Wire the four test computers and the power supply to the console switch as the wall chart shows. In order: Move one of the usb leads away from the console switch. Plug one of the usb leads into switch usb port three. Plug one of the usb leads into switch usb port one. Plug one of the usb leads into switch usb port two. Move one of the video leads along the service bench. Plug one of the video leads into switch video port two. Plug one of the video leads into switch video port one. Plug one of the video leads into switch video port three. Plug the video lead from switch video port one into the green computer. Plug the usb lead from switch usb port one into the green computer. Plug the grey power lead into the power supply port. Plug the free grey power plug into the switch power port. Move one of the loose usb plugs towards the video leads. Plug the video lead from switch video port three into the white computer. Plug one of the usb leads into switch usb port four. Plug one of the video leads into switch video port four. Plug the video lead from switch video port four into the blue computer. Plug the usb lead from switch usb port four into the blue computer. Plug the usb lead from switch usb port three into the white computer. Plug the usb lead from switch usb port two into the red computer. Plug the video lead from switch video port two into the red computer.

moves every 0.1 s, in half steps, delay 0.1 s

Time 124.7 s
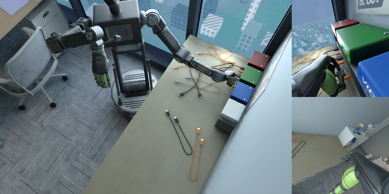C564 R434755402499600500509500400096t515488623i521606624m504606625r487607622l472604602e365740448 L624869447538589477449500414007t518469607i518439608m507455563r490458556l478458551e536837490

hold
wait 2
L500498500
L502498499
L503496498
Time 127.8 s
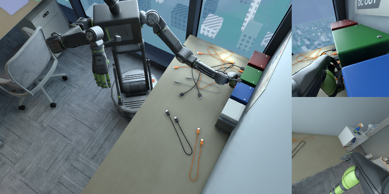C564 R434755402499600500509501400096t515488623i521606624m504606625r487607622l472604602e366740447 L628869444540589478454499411008t513469606i518436609m507455563r490457556l478458551e539830484

L495494503t502509501i499490498m500501506r500502504l501503503
L492488507t503505500i499495498m500500507r500501503l500501504
L489482509m500500506r500501506l500501503
L482472513i500502500m500500505l500501506
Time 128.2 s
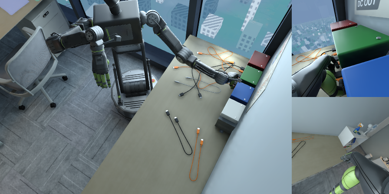C564 R433755402499600500509500400096t515488623i521606624m504606625r487607622l472604602e365740448 L628868445539589478454499411021t515478607i517427607m507456569r490459560l478460554e539830484

L472464516t501499500m500500504r500501505
L465460519500502500500r500500502
L460464519500508500500r500500502
L454474513500516500500
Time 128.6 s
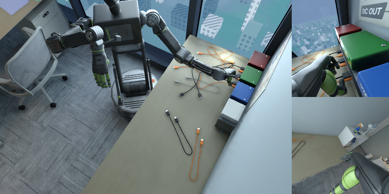C564 R434755402499600500509500400096t515488623i521606624m504606625r487607622l472604602e365740448 L622861448539589478452499412020t517477606i517429607m507456574r490460565l478461559e536836488

L450486506500526500500
L445494502499536498500
L441498498499542498500e472544559
L433504493500550500500e473540565
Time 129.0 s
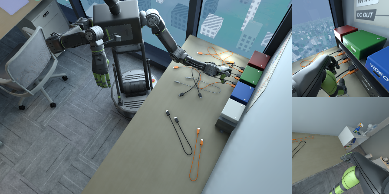C564 R434755402499600500509500400096t515488623i521606624m504606625r487607622l472604602e365740448 L610859449534589469434499425019t517477606i517429608m507456574r490459566l478461559e530845496

L429506491499556498500e471536568
L422508490497560499500e469534574
L421508489497564499500e473526576
L420510487497564499500e479516575
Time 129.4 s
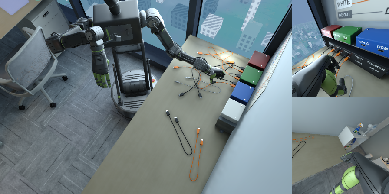C564 R434755402499600500509500400096t515488623i521606624m504606625r487607622l472604602e365740448 L594861446520588458409500458019t517477606i517429608m507456574r490459566l478461559e524853512

L420510487498564501500
L420510487498564501500
L422510486497566502500
L422510486497566502500
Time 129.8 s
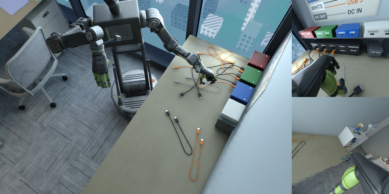C564 R434755402499600500509500400096t515488623i521606624m504606625r487607622l472604602e365740448 L576863443498588453400501505019t517477606i517429608m507456574r490459566l478461559e520856527

L422508486497564502500e519484559
L422508486497564502500
L422510486497566502500
L421516484497566502500
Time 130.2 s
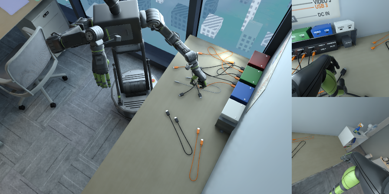C564 R434755402499600500509500400096t515488623i521606624m504606625r487607622l472604602e366741448 L558866440476587458414501551019t517477606i517429608m507456574r490459566l478461559e523853540

L423522483499564503500
L426536486499560503500
L437546488499550503500
L461544493498532501500
